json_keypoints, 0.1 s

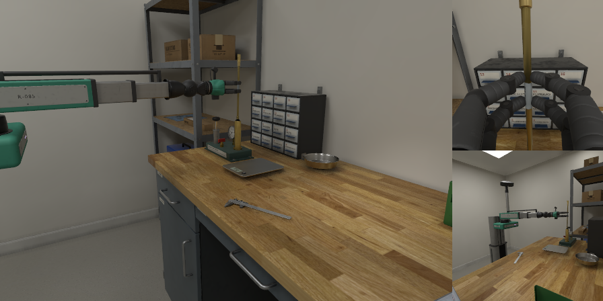R 1007 51 1240, 100 5 0, 5 -100 0, 4, tips 18 -9 146, 18 11 146, -18 11 146, -18 -10 146. Camera 261 -1155 1317, 48 84 -26, 87 -50 -1
{"arm": {"points": [887.3, 45.0, 1240.7, 1006.5, 63.5, 1240.4, 1007.8, 39.5, 1240.4], "thumb": [18.3, -9.3, 146.3], "index": [18.4, 10.7, 146.2], "middle": [-18.4, 11.3, 145.6], "ring": [-18.4, -9.6, 146.0]}}

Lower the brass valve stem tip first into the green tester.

{"arm": {"points": [886.3, 44.8, 1233.8, 1005.6, 61.1, 1233.7, 1006.6, 41.1, 1233.7], "thumb": [18.4, 2.1, 140.7], "index": [18.4, -7.6, 137.7], "middle": [-18.4, -4.3, 138.4], "ring": [-18.4, 6.9, 138.2]}}
